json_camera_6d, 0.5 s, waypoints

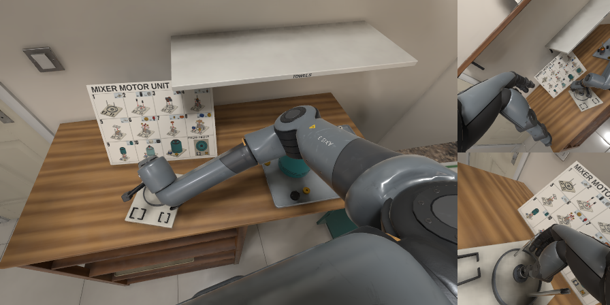R -256 95 711, -3 57 82, -55 -70 46, 30, tips 17 23 123, 26 70 124, 6 70 125, -13 40 67. L -423 -49 161, -1 60 80, -1 80 -60, 96, tips 17 13 122, 29 -106 123, 6 -107 125, -18 -107 121. Base. Head -20 54. Camera 1587, 0 -59 -80
{"right": {"position": [-0.256, 0.095, 0.711], "rotation": [-0.833, 0.440, -0.337, -0.553, -0.698, 0.456], "gripper": 0.030, "thumb": [0.017, 0.023, 0.123], "index": [0.026, 0.070, 0.124], "middle": [0.006, 0.070, 0.125], "ring": [-0.013, 0.040, 0.067]}, "left": {"position": [-0.423, -0.049, 0.161], "rotation": [1.000, 0.012, 0.001, -0.009, 0.804, -0.595], "gripper": 0.096, "thumb": [0.017, 0.013, 0.122], "index": [0.029, -0.106, 0.123], "middle": [0.006, -0.107, 0.125], "ring": [-0.018, -0.107, 0.121]}, "base": [0.000, 0.000, 0.000], "head": [-0.343, 0.935]}

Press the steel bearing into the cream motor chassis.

{"right": {"position": [-0.255, 0.098, 0.714], "rotation": [-0.833, 0.440, -0.336, -0.552, -0.698, 0.456], "gripper": 0.030, "thumb": [0.017, 0.023, 0.123], "index": [0.025, 0.070, 0.124], "middle": [0.006, 0.070, 0.125], "ring": [-0.013, 0.040, 0.066]}, "left": {"position": [-0.423, -0.049, 0.161], "rotation": [1.000, 0.012, 0.001, -0.009, 0.804, -0.595], "gripper": 0.096, "thumb": [0.017, 0.013, 0.122], "index": [0.029, -0.106, 0.123], "middle": [0.006, -0.107, 0.125], "ring": [-0.018, -0.107, 0.121]}, "base": [0.000, 0.000, 0.000], "head": [-0.343, 0.935]}
